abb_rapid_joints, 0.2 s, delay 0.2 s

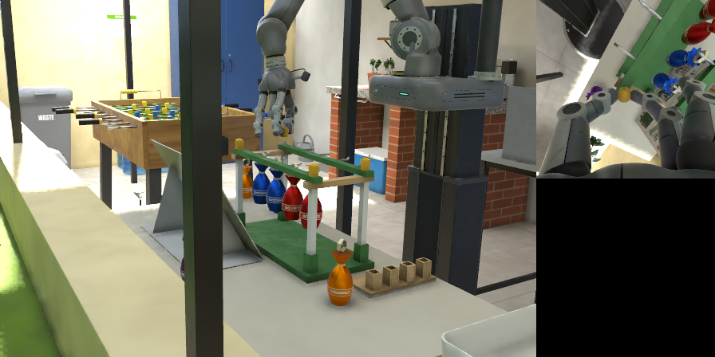R joints 55 26 28 128 -20 43 -66, 396 -161 304, -7 17 -98, 85 53 3, 18, tips 0 -24 176, 30 95 176, 0 17 178, -30 95 176. Torso joints 935. Base. Camera 1205 1333 551, -44 -87 -23, -89 45 1
MoveAbsJ [55.2,25.5,27.7,128.2,-19.8,43.5,-65.5], vmax, fine, tool0;
g_MoveTo 17.9;
Set_thumb [0.0,-24.5,175.6];
Set_index [30.3,94.6,176.0];
Set_middle [0.0,16.8,178.0];
Set_ring [-30.3,94.6,176.2];
Set_torso [934.6];
Set_base [0.0,0.0,0.0];

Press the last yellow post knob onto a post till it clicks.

MoveAbsJ [52.2,25.8,26.1,127.7,-22.1,44.1,-62.2], vmax, fine, tool0;
g_MoveTo 2.9;
Set_thumb [0.0,-9.4,170.6];
Set_index [30.3,94.0,175.9];
Set_middle [0.0,-5.3,168.9];
Set_ring [-30.3,94.9,175.9];
Set_base [0.1,0.0,0.0];
